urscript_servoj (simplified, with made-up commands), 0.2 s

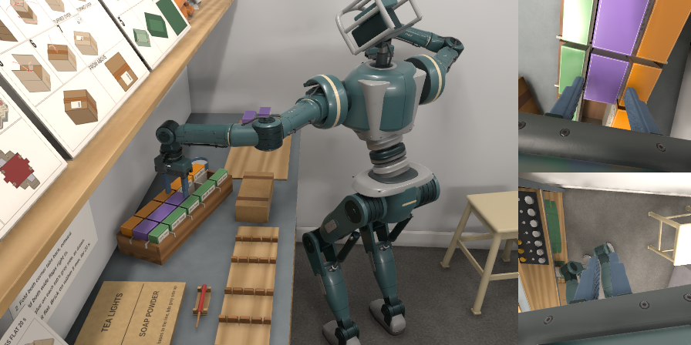R joints 99 64 -74 119 -75 109 73, 369 -274 250, 1 -1 -100, -27 -96 1, 15. L joints 86 122 -90 74 -87 88 -101, 86 738 115, 0 -1 -100, 79 61 -1, 56. Torso joints 331. Base. Camera -1243 1093 943, 78 -38 -49, -45 -89 -3
right: servoj([1.7346, 1.1213, -1.2976, 2.0687, -1.3086, 1.9055, 1.2754])
right: rq_move(221)
left: servoj([1.4978, 2.1310, -1.5692, 1.2867, -1.5148, 1.5320, -1.7578])
left: rq_move(126)
set_torso([0.331])
set_base([0.000, 0.000, 0.0000])

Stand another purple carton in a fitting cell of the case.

right: servoj([1.7290, 1.1239, -1.3005, 2.0724, -1.3140, 1.8994, 1.2742])
left: servoj([1.5169, 2.1386, -1.5506, 1.3923, -1.5350, 1.5595, -1.6453])
set_torso([0.334])
set_base([0.000, 0.000, -0.0001])
